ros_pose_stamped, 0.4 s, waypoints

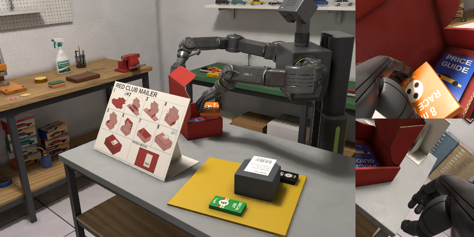R 608 -207 162, -7 14 -99, 62 78 7, 19, tips 13 23 105, 18 55 105, 3 55 105, -10 56 102, -23 58 92. L 488 182 132, -5 -27 -96, -99 16 0, 80, tips 13 10 103, 18 -83 105, 4 -83 105, -10 -83 102, -23 -78 91. Base. Camera 613 1641 645, 1 -93 -36, -100 0 -4
right_pose: {position: {x: 0.6078, y: -0.2070, z: 0.1618}, orientation: {x: -0.324, y: -0.943, z: -0.055, w: 0.055}}
right_gripper: {position: 0.0193}
right_thumb: {thumb_x: 0.0130, thumb_y: 0.0233, thumb_z: 0.1046}
right_index: {index_x: 0.0178, index_y: 0.0555, index_z: 0.1051}
right_middle: {middle_x: 0.0028, middle_y: 0.0551, middle_z: 0.1047}
right_ring: {ring_x: -0.0102, ring_y: 0.0560, ring_z: 0.1022}
right_little: {little_x: -0.0227, little_y: 0.0580, little_z: 0.0918}
left_pose: {position: {x: 0.4884, y: 0.1825, z: 0.1318}, orientation: {x: 0.640, y: -0.756, z: 0.087, w: 0.106}}
left_gripper: {position: 0.0803}
left_thumb: {thumb_x: 0.0127, thumb_y: 0.0100, thumb_z: 0.1029}
left_index: {index_x: 0.0180, index_y: -0.0826, index_z: 0.1049}
left_middle: {middle_x: 0.0040, middle_y: -0.0831, middle_z: 0.1052}
left_ring: {ring_x: -0.0102, ring_y: -0.0830, ring_z: 0.1024}
left_little: {little_x: -0.0231, little_y: -0.0778, little_z: 0.0906}
base: {forward: 0.0000, left: 0.0000, turn_left: 0.000}

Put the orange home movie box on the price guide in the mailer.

right_pose: {position: {x: 0.6080, y: -0.2083, z: 0.1614}, orientation: {x: -0.323, y: -0.943, z: -0.056, w: 0.055}}
right_thumb: {thumb_x: 0.0135, thumb_y: 0.0237, thumb_z: 0.1041}
right_index: {index_x: 0.0184, index_y: 0.0557, index_z: 0.1051}
right_middle: {middle_x: 0.0031, middle_y: 0.0550, middle_z: 0.1045}
right_little: {little_x: -0.0226, little_y: 0.0587, little_z: 0.0911}
left_pose: {position: {x: 0.5726, y: 0.0477, z: 0.0977}, orientation: {x: 0.766, y: -0.640, z: 0.058, w: 0.022}}
left_gripper: {position: 0.0657}
left_thumb: {thumb_x: 0.0117, thumb_y: -0.0110, thumb_z: 0.1059}
left_index: {index_x: 0.0174, index_y: -0.0596, index_z: 0.1059}
left_middle: {middle_x: 0.0043, middle_y: -0.0741, middle_z: 0.1051}
left_ring: {ring_x: -0.0106, ring_y: -0.0768, ring_z: 0.1029}
left_little: {little_x: -0.0236, little_y: -0.0767, little_z: 0.0907}
